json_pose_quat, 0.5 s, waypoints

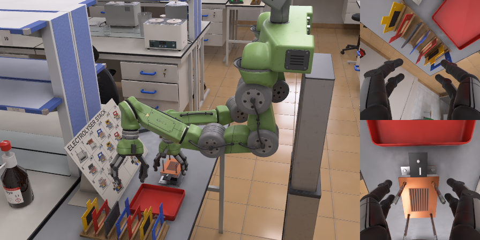R 453 -18 62, 1 -1 -100, 100 1 1, 114, tips 18 -66 147, 18 64 147, -18 64 147, -18 -66 146. L 499 308 237, -2 35 -94, -76 -61 -21, 78, tips 18 51 147, 18 -43 147, -18 -43 147, -18 43 147. Base. Camera -21 1324 1076, 26 -84 -48, -96 -28 -4
{"right": {"position": [0.453, -0.018, 0.062], "rotation": [0.008, 0.704, 0.710, 0.000], "gripper": 0.114, "thumb": [0.018, -0.066, 0.147], "index": [0.018, 0.064, 0.147], "middle": [-0.018, 0.064, 0.147], "ring": [-0.018, -0.066, 0.146]}, "left": {"position": [0.499, 0.308, 0.237], "rotation": [0.155, -0.895, 0.411, 0.081], "gripper": 0.078, "thumb": [0.018, 0.051, 0.147], "index": [0.018, -0.043, 0.147], "middle": [-0.018, -0.043, 0.147], "ring": [-0.018, 0.043, 0.147]}, "base": [0.000, 0.000, 0.000]}

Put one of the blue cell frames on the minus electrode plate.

{"right": {"position": [0.453, -0.018, 0.132], "rotation": [0.004, 0.705, 0.709, -0.004], "gripper": 0.126, "thumb": [0.018, -0.074, 0.147], "index": [0.018, 0.074, 0.147], "middle": [-0.018, 0.074, 0.147], "ring": [-0.018, -0.074, 0.146]}, "left": {"position": [0.527, 0.293, 0.255], "rotation": [0.194, -0.718, 0.645, 0.176], "gripper": 0.040, "thumb": [0.018, 0.032, 0.147], "index": [0.018, -0.020, 0.147], "middle": [-0.018, -0.020, 0.147], "ring": [-0.018, 0.020, 0.147]}}
